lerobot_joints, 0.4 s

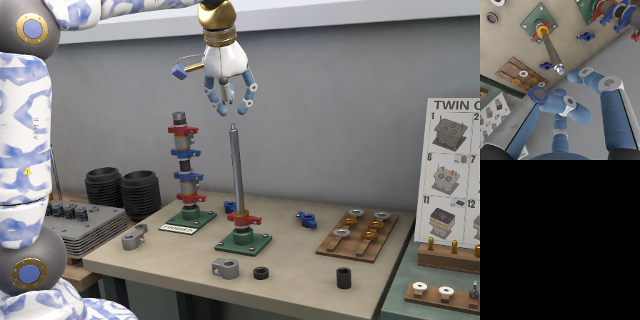R joints 20 4 12 84 13 79 -48, 499 -11 1081, 25 19 -95, 74 59 32, 31, tips 0 29 102, 17 10 146, -18 11 146. Torso joints 379. Base. Camera -173 -727 1268, 66 69 -28, 70 -71 -9
{"j1.pos": 20.5, "j2.pos": 4.0, "j3.pos": 12.3, "j4.pos": 84.2, "j5.pos": 12.5, "j6.pos": 79.2, "j7.pos": -47.8, "grip.pos": 22, "thumb_x.pos": 0.0, "thumb_y.pos": 28.9, "thumb_z.pos": 102.4, "index_x.pos": 16.9, "index_y.pos": 10.4, "index_z.pos": 145.8, "middle_x.pos": -18.0, "middle_y.pos": 11.0, "middle_z.pos": 145.8, "t1.pos": 379.3, "forward.pos": 0.0, "left.pos": 0.0, "turn_left.pos": 0.0}

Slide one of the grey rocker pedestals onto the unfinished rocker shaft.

{"j1.pos": 20.5, "j2.pos": 4.0, "j3.pos": 12.3, "j4.pos": 84.2, "j5.pos": 12.5, "j6.pos": 79.1, "j7.pos": -47.8, "grip.pos": 35, "thumb_x.pos": 0.0, "thumb_y.pos": 28.8, "thumb_z.pos": 102.4, "index_x.pos": 29.8, "index_y.pos": 17.8, "index_z.pos": 147.0, "middle_x.pos": -31.0, "middle_y.pos": 18.1, "middle_z.pos": 147.0, "t1.pos": 379.3, "forward.pos": 0.1, "left.pos": 0.1, "turn_left.pos": 0.0}
